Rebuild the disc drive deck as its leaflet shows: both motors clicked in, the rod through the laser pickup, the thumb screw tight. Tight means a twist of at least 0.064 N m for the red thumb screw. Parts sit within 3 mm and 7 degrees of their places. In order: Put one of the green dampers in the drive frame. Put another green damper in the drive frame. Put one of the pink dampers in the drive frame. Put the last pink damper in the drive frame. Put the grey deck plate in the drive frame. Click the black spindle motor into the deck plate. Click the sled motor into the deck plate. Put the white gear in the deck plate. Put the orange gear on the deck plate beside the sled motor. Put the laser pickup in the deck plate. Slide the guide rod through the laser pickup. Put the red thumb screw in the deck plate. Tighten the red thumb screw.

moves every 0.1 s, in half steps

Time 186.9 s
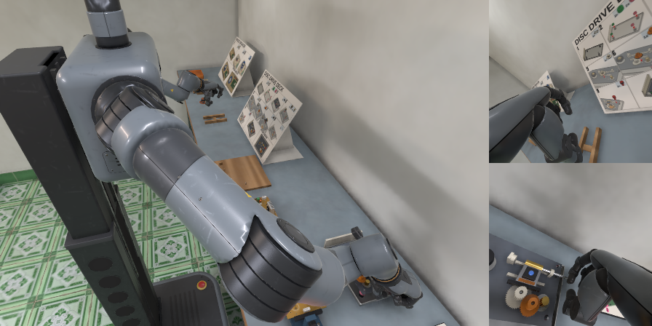C537 R588673341494600499600506502001t517534608i525559610m506544574r487540566e507572296 L459642568510594533449533421020t517479608i526429609m506456574r487460566e366568500

R495500515
R496500513
R496500513
R496500513
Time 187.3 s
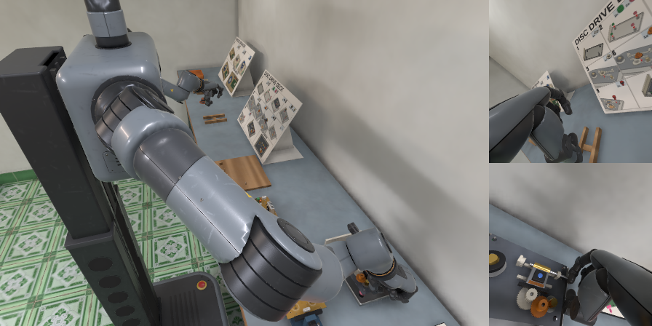C537 R587673344494600499600506502001t517534608i525559610m506544574r487540566e508572297 L459642568510594533449533421020t517479608i526429609m506456574r487460566e366568500

R496500513
R497500511
R497500511
R497500510
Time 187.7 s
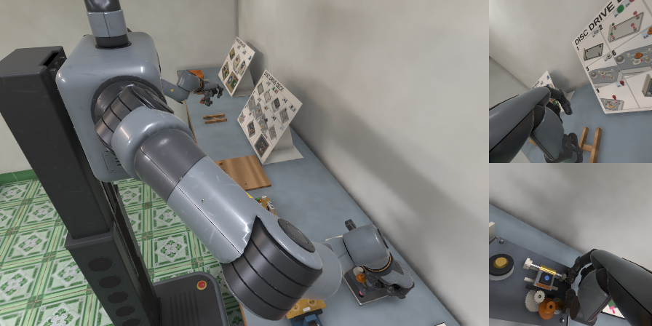C537 R586674347494600499600506501001t517534608i525559610m506544574r487540566e508573297 L459642568510594533449533421020t517479608i526429609m506456574r487460566e366568500

hold
Rt501499500i500500499
hold
hold
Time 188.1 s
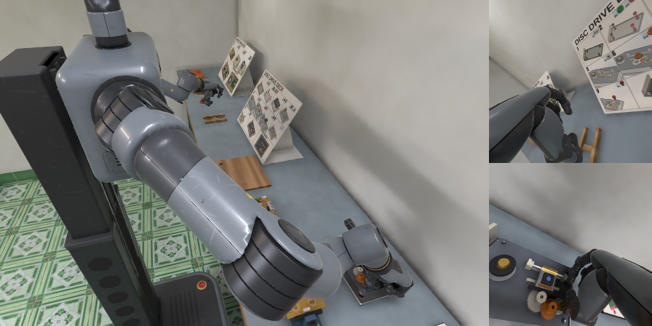C537 R586674347494600499600506502001t516534608i525559609m506544574r487540566e508573297 L459642568510594533448533421020t517479608i526429609m506456574r487460566e366568500

R501496496t502499500
R502490492
R503480490
R502470494t499500500
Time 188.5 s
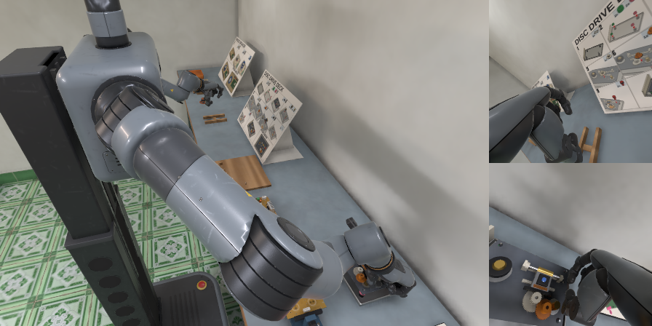C537 R586671346494600499600506502002t518533608i525559609m506544574r487540566e508571296 L459642568510594533449533421020t517479608i526429609m506456574r487460566e366568500

R501460496
R499456498
R498470499e500474494
hold
